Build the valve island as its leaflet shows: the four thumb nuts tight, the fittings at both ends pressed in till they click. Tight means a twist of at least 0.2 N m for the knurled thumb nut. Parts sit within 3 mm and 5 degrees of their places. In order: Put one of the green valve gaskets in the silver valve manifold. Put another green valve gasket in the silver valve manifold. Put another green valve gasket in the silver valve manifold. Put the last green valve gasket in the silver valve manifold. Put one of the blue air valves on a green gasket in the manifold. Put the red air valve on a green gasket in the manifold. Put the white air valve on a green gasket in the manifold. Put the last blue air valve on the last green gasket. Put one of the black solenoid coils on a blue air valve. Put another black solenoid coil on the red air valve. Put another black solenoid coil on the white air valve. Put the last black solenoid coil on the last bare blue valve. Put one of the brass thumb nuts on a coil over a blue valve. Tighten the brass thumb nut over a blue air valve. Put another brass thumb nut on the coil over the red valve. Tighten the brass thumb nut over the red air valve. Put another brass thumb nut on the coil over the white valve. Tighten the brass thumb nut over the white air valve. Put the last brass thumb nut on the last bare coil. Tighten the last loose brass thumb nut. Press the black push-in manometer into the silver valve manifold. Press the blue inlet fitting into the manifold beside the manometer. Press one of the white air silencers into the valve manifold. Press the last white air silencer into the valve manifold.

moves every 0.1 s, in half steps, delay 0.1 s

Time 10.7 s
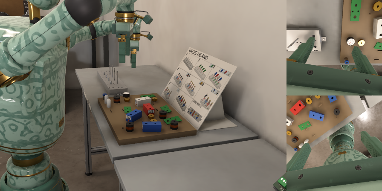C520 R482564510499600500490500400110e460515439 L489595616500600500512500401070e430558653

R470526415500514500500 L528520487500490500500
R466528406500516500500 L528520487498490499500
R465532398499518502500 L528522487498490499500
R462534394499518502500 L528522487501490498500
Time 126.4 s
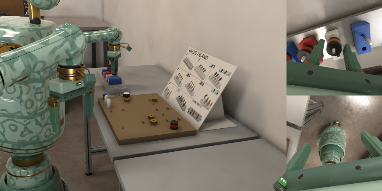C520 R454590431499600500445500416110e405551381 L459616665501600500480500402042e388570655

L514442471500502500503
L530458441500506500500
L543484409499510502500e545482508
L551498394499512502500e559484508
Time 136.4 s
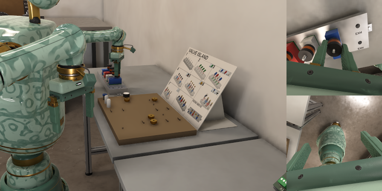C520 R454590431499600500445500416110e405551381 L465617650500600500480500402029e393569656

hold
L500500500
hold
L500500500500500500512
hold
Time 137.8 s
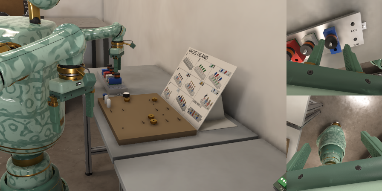C520 R454590431499600500445500416110e405551381 L465608647501600500478500402041e395568656

L529502394500528500500
L531512388500528500500
L530520386500526500500
L529526387497524501500
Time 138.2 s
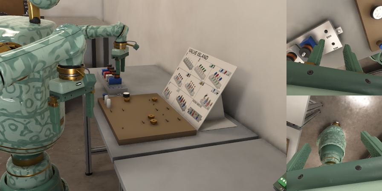C520 R454590431499600500445500416110e405551381 L473608622501600501458501409041e412559657

L529528387497524501500
L529528390498526499500
L527528398498524499500e600470465
L523524410497522498500e586474461
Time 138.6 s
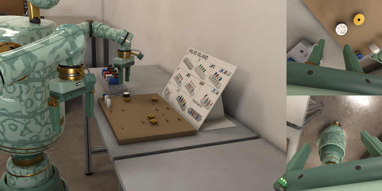C520 R454590431499600500445500416110e405551381 L479614597500600501442501418041e435552651

L517516434497516498500
L509510461498510499500
L505504482
hold
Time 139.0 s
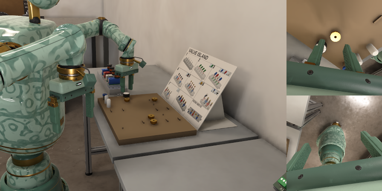C520 R454590431499600500445500416110e405551381 L482618585500600500434500425041e445550646

L500500500
hold
L499502502
L499512502
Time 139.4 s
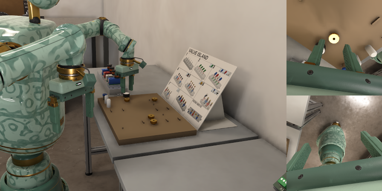C520 R454590431499600500445500416110e405551381 L483618585501600500434500425041e445550645

L500524500
L500538500
L500546500
L499536502
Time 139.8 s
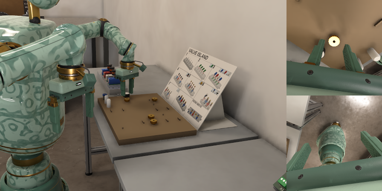C520 R454590431499600500445500416110e405551381 L483625585500600500434500425041e446553645

L499522502
L500510500
hold
hold
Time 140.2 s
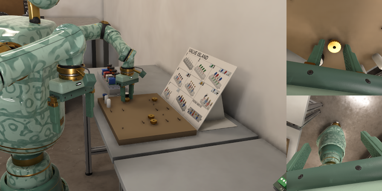C520 R454590431499600500445500416110e405551381 L483629585501600500434500425041e447555645

L498498499500500500460
L498498499500500500460
L500500500500500500476
hold
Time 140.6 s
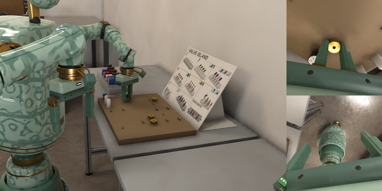C520 R454590431499600500445500416110e405551381 L483629585501600500434500425024e447555645

hold
hold
L500484500
L498464503500498500500
L494440513500490500500
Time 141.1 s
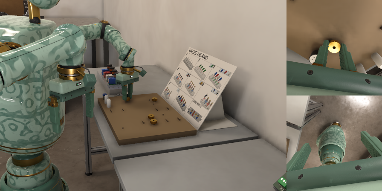C520 R454590431499600500445500416110e405551381 L483625585501600500435500424024e446553645

L489426531500476500500
L479436568500444500500
L470454600500416500500
L464464616501404503500
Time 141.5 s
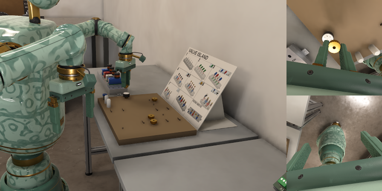C520 R454590431499600501445500416110e405551381 L479613596502600499460500408024e436551650

L464468620501402503500
L464472620502402501500
L463476622502402501500e408550504
L462482623502402501500e419544499
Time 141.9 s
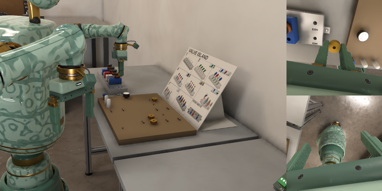C520 R454590431499600501445500416110e405551381 L470605625502600499541498409024e406562657

L462488623501400503500e430534494
L462494626501400503500e442518493
L462498626502402501500e452510492
L461500625502402501500e461504494
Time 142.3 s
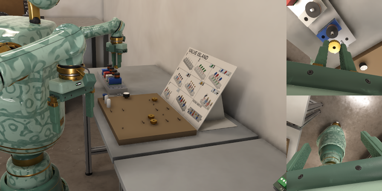C520 R454590431499600501445500416110e405551381 L462604652501600499592499461024e392568656

L462498623502402501500e470498495
L462498626502402501500e485498497
L463498624502402501500e496496499
L463500617502408501500
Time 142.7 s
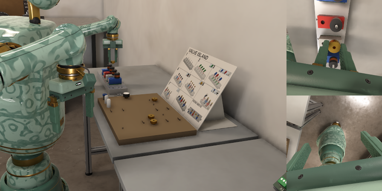C520 R454590431499600501445500416110e405551381 L455604676501600498597500525024e388567655

L468502603504420501500
L477512571504442501500
L487518537503466499500
L493512517503484499500
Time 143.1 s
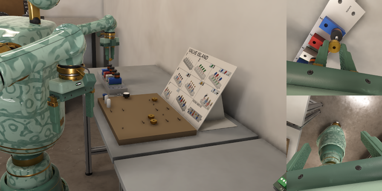C520 R454590431499600500445500416110e405551381 L449606695501600499570500571024e390565656

L498504506502494501500
hold
hold
hold
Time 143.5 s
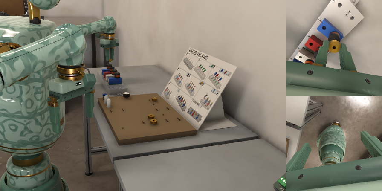C520 R454590431499600500445500416110e405551381 L449607696501600500568500573024e390565656

L500502500e501506498
L500506500e501510498
L498510499
L498510499
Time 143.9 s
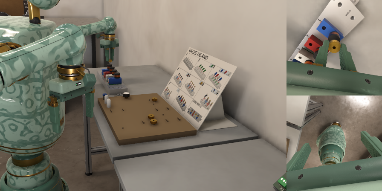C520 R454590431499600500445500416110e405551381 L449608696501600500568500573024e390566656

L500510500
L500510500
L500510500
hold
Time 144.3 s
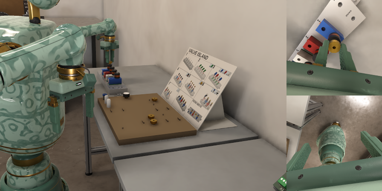C520 R454590431499600500445500416110e405551381 L449611696501600500568500573024e390567655

hold
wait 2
L498500499500546500500
L500500500500594500500e504518498
L500500500500610500500
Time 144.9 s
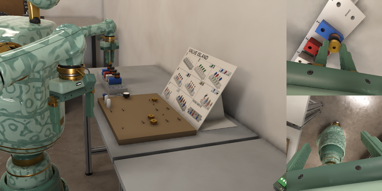C520 R454590431499600500445500416110e405551381 L449611696501600500584500554024e390568655

L500500500500610500500e502518497
L498500499500610500500
L498500499500610500500e508522498
L498500499500610500500
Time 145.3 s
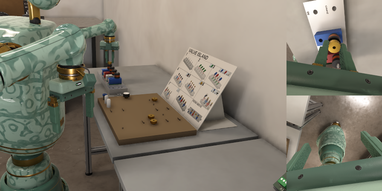C520 R454590431499600500445500416110e405551381 L449611696501600500596499474024e391572655

L500500500500610500500e509522497
L498500499500610500500
L498500499500612500500
L498500499500610500500
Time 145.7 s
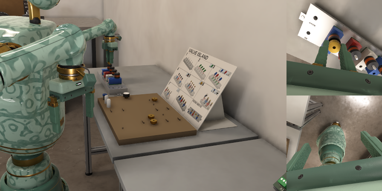C520 R454590431499600500445500416110e405551381 L449611696501600500554499416024e393575654

L498500499500610500500
L498500499500610500500e502500501
L498500499500610500500
L498500499500610500500e497496501
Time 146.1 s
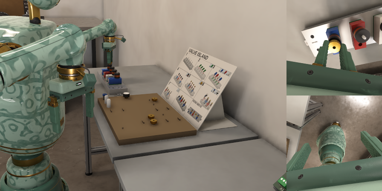C520 R454590431499600500445500416110e405551381 L449611696501600499462500407024e393577654

L498500499500610500500
L498500499500610500500
L498500499500610500500e496496499
L498500499500610500500
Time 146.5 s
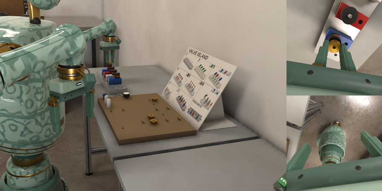C520 R454590431499600500445500416110e405551381 L449611696501600499406500466024e393576654

L498500499500610500500
L499500497500610500500
L499500497500610500500e497496501
L498500499500610500500
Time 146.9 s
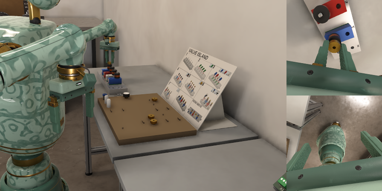C520 R454590431499600500445500416110e405551381 L449611696500600499412501548024e393576654

L498500499500610500500
L498500499500610500500
L498500499500606500500
L499500497500580500500e500500500
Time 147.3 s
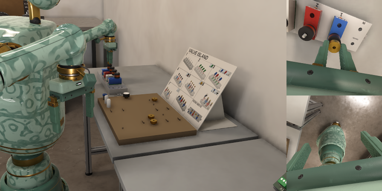C520 R454590431499600500445500416110e405551381 L449611696501600500477501597024e394578654

L499500497500548500512
L499500497498522499500
hold
L500498500500500500500
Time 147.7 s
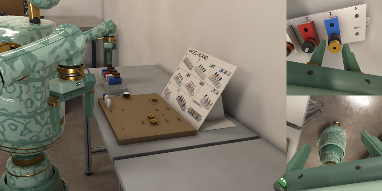C520 R454590431499600500445500416110e405551381 L449612695501600499510501600036e393578654

L499500502500492500500
L500500500500450500500
L500502500499406502500e493484503
L500502500499388502500
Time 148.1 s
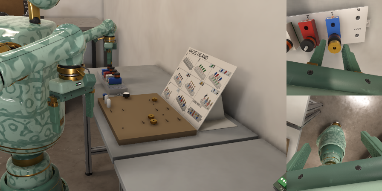C520 R454590431499600500445500416110e405551381 L449612695501600499483501599036e393576654

L500500500500384500500
L500500500500384500500e490484501
L500500500500384500500
L500498500500384500500e492480502
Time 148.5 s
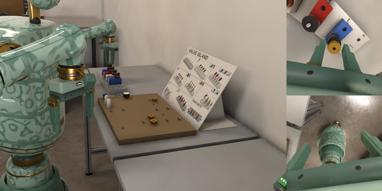C520 R454590431499600500445500416110e405551381 L449612696501600499419501559036e391572655

L498498499500384500500
L499498497500384500500e496486502
L500500500499384502500
L500500500499382502500e499484502
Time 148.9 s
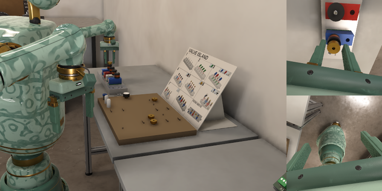C520 R454590431499600500445500416110e405551381 L449612695501600499403501474036e390568655

L499498502500382500500
L497498501500384500500e494486501
L498500499500384500500
L500500500500384500500
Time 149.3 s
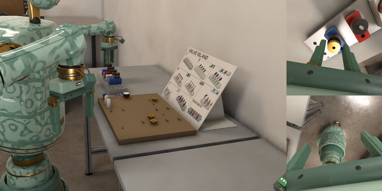C520 R454590431499600500445500416110e405551381 L449612696501600499460500408036e389565656

L500498500500384500500e497486501
L500498500500384500500
L500500500500384500500
L498500499499384502500e498486499
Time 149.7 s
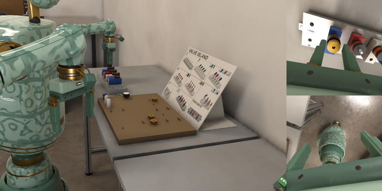C520 R454590431499600500445500416110e405551381 L449612696501600500556500417036e388559656

L500498500498384499500
L499498502500382500500
L497500501500384500500e500486500
L501500498500384500500
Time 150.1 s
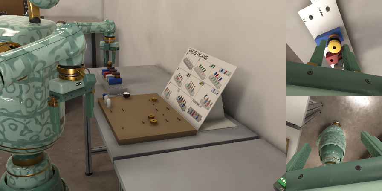C520 R454590431499600500445500416110e405551381 L449611696500600500600500492036e389556656

L500498500500388500500e498490499
L498498499500418500500
L498500499500452500464
L500500500500478500500
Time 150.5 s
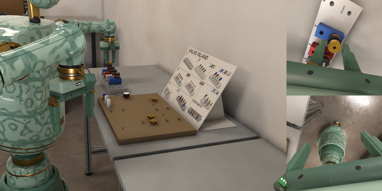C520 R454590431499600500445500416110e405551381 L449611696500600500583500556036e389554656

L499500502500494500500
hold
hold
hold
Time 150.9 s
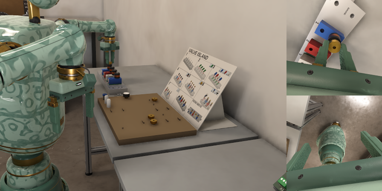C520 R454590431499600500445500416110e405551381 L449611696501600500577500564024e389554656

L497498501500548500500
L497496501501596498500e496514499
L499496502501612498500
L499496502502614501500
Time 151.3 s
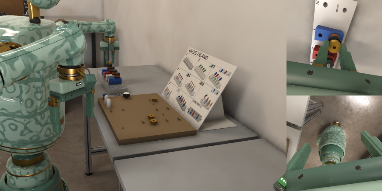C520 R454590431499600500445500416110e405551381 L449611696501600500599499512024e388556656

L499496502502614501500e498518499
L499496502500614500500
L499496502500614500500
L499496502501614498500e502520501
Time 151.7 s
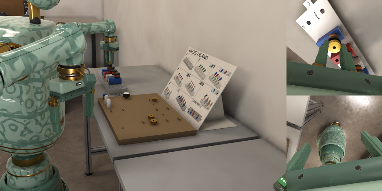C520 R454590431499600500445500416110e405551381 L449611696501600500573499432024e388559656

L500496500501614498500
L500496500500614500500
L500496500500612500500e502518501
L500496500501612498500
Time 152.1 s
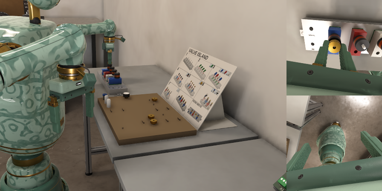C520 R454590431499600500445500416110e405551381 L449612696501600500496500400024e389563656

L500496500500614500500
L500496500500614500500e504516498
L501496498501612498500
L501496498500612500500e502518497
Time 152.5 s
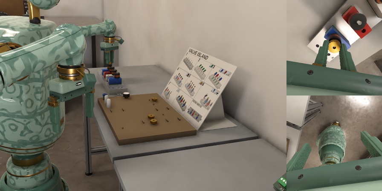C520 R454590431499600500445500416110e405551381 L449612696501600500421500439024e389566655

L499496497500612500500
L499496497501614498500e504522498
L499496497500614500500
L499496497500612500500e507520497
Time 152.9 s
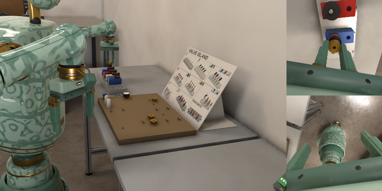C520 R454590431499600500445500416110e405551381 L449612696501600500402501520024e391570655

L498496499500612500500
L498496499500614500500
L497496498500614500500e507520497
L497496498500608500500
